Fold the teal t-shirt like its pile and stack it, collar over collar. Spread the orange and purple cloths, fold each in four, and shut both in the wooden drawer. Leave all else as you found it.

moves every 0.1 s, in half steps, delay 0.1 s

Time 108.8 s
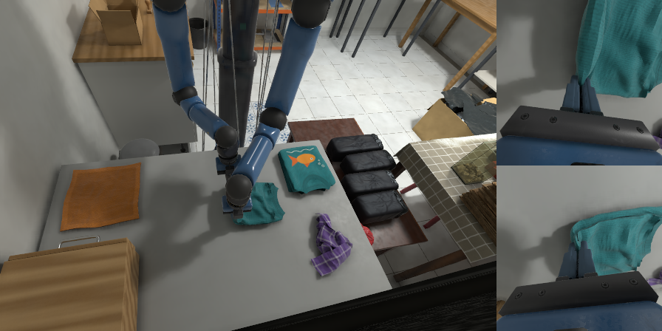C554 R502717378512597479598492516007e449674454 L507717346498600507599501515008e537662416

R515448504486496518500 L523450502488492530500
R512450503486496518500 L521450503487490528500
R512452501487494515500 L519450502486490526500
R507452501487494515500 L516454501486492522500
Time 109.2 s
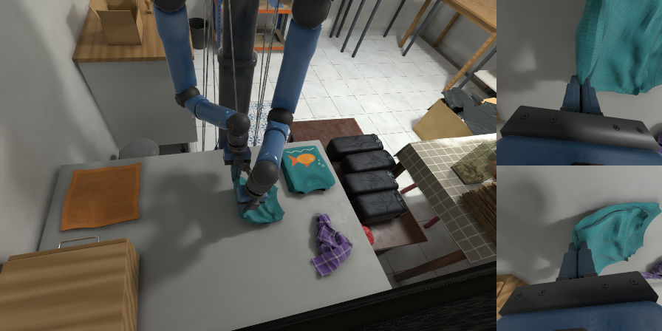C554 R506706379500595469598506518007e453673452 L512706347476597497595524519008e545667424

R504456500487494515500 L514456502489492518500
R504458500486494513500 L512458503488490517500
R503458501486494513500 L512460503486488513500
R500458500488492512500 L512462503487488510500
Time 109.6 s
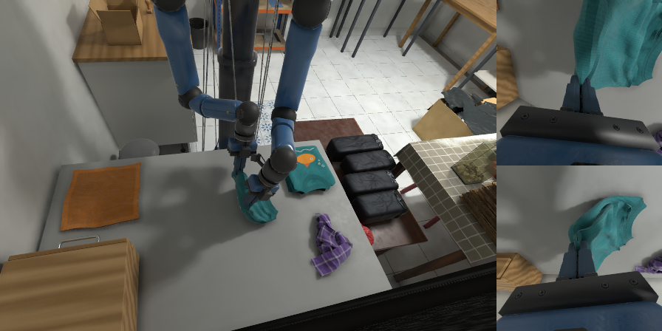C554 R507696379492591460596518522007e456673451 L515696347462592485589540522008e549669430

R500464500489492510500 L510464502490490507500
R500478500492496506500 L506478499494494505500
hold
hold
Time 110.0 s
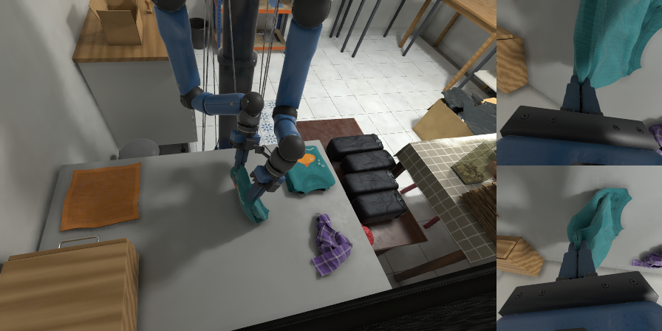C554 R507689379488587452593526524007e457672451 L518688348459588476585547525008e550671434

hold
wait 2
L498500501
hold
hold
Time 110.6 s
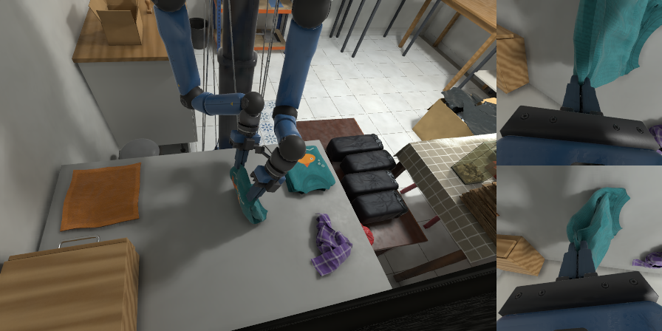C554 R507689379488587452593527524007e457672451 L517689348458588476584547525008e550671434

hold
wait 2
R500494500 L500494500
R500482500e500482500 L500482500e500482500
R500466500e498466501 L500468500e499466503
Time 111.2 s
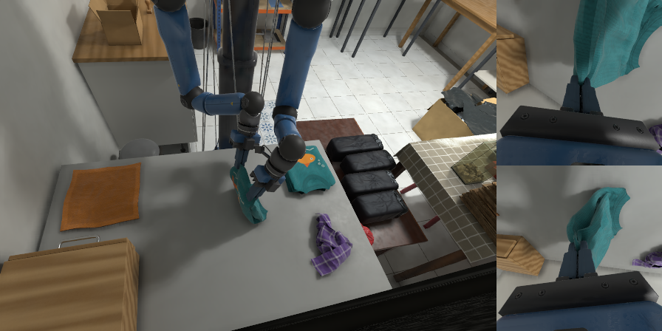C554 R507688378488587452593527524007e457672451 L517688348458588476584547525008e550671434

R499456503e500458500 L500456500e500458500
R499448503e504458498 L501448502e498458496
R501448502e503458496 L500448500e498458496
R500456500e502460499 L500458500e500460500
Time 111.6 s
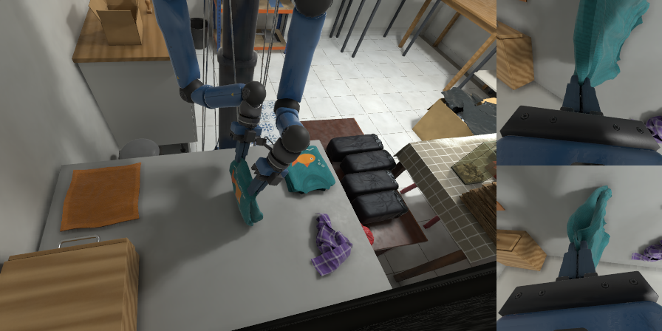C554 R507677379488587452593527524007e458664450 L517677348458588476584547525008e550662433

R500460500e500460500 L500462500e500460500
R500460500e500460500 L500462500e500460500
R500462500e500460500 L500460500e500460500
R501460502e500460500 L500460500e500460500
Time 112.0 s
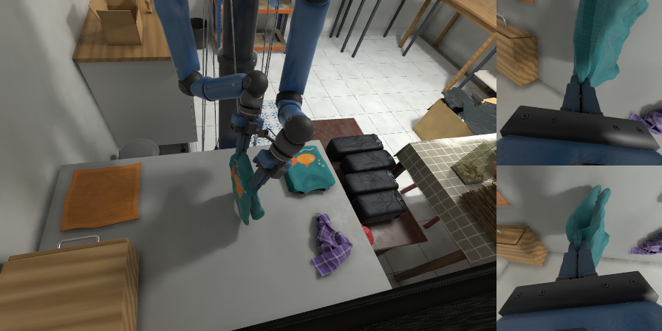C554 R507668378488587452593527524007e458655450 L517669348458588476584547525008e550653433

R501458502e500460500 L500460500e500460500
R500460500e500460500 L500460500e500460500
R498462501e498460501 L500462500e501460502
R498468501e495460504 L500468500e500460504
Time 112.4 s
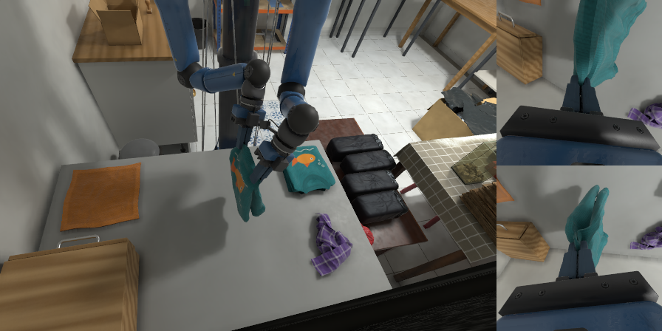C554 R507660378488587452593527524007e458646450 L517660348458588476584547525008e550644433

R500480500e495468504 L500480500e501468506
R501492502
hold
hold
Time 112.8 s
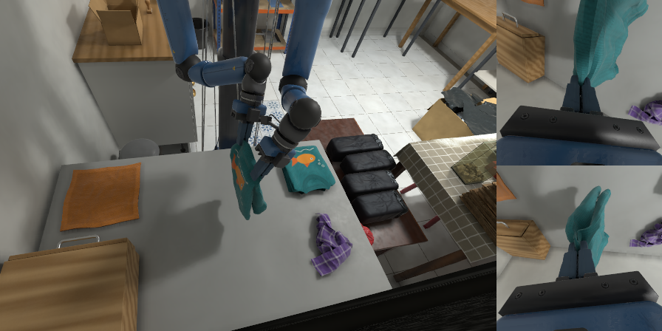C554 R507656379488587452593527524007e457640451 L517656348458588476584547525008e550638434

hold
hold
hold
hold
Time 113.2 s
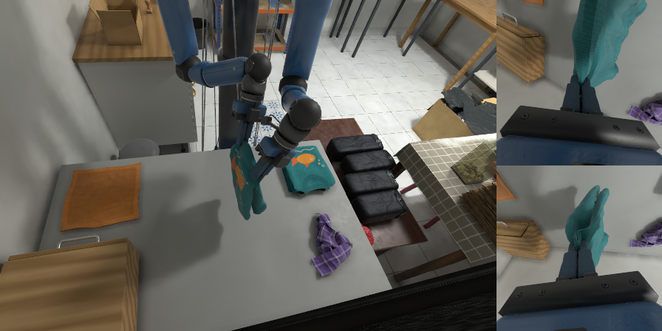C554 R507656379488587452593527524007e457640451 L517656348458588476584547525008e550638434

hold
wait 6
B500500503
B499500512
B497501526
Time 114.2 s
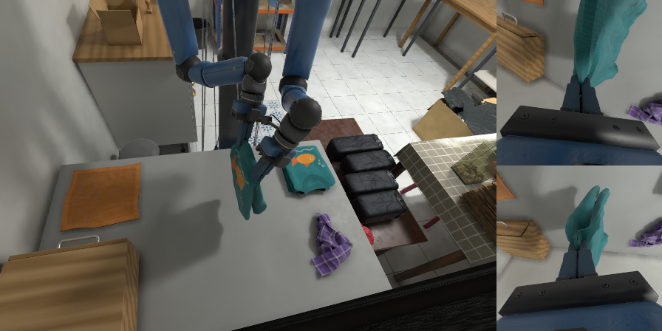C554 R508656379488587452593527525007e457640451 L518656348459588476584547526008e550638434

B495502541
B494502553
B494502562
B493503568
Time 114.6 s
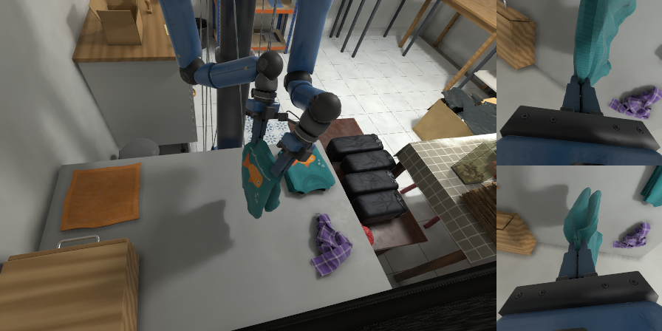C554 R522656383495587451589527537007e461640448 L537656354462588470580547537008e556638442

B492503571
B492502570
R498498501 B493502567
B494502561
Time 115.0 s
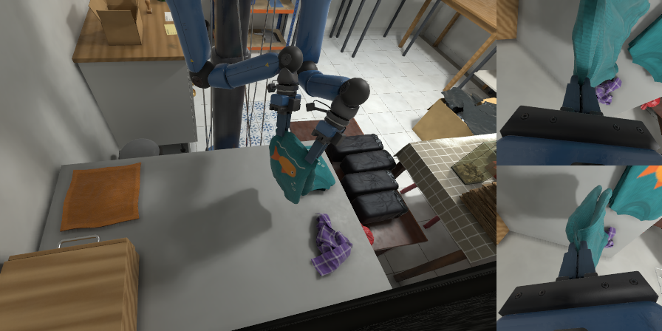C554 R543656393505587450579527555007e470640444 L564656368469588463570547553008e563638458

B495502552
B496501540
B497501527
B499500513
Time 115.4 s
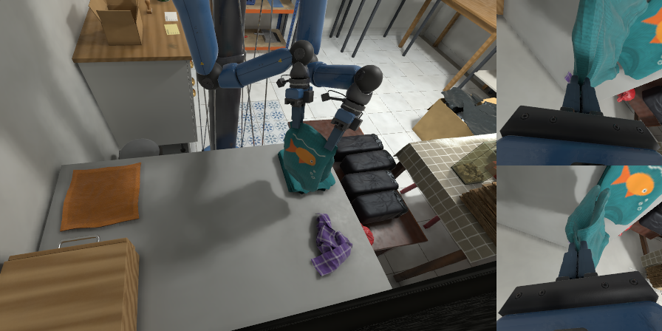C554 R556656403512587452570527566007e477640442 L580656381475587458562547563008e567638471

hold
hold
hold
L500500500
